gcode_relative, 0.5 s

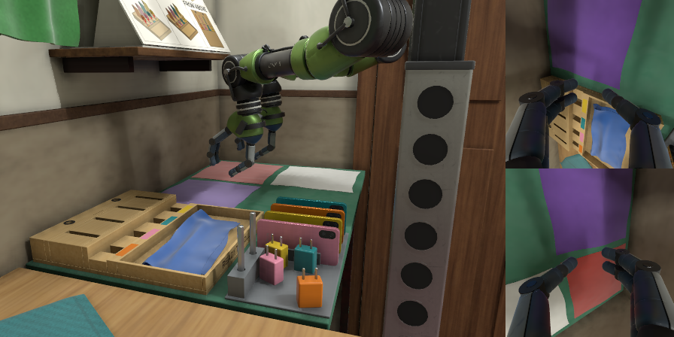R 356 -81 119, 50 3 -87, 86 6 50, 35, tips 0 -27 146, 12 26 147, -12 26 147. L 342 113 119, 50 4 -86, -86 -6 -50, 36, tips 0 27 146, 12 -26 147, -12 -26 147. Base. Camera -86 957 350, 37 -89 -25, -92 -38 -1

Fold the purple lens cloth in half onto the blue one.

T1 G91 G1 X-0.2 Y-0.1 Z-25.7 A0.0 B0.0 C0.0 S35.6
T2 G91 G1 X0.1 Y0.2 Z-25.7 A0.0 B0.0 C0.0 S35.5
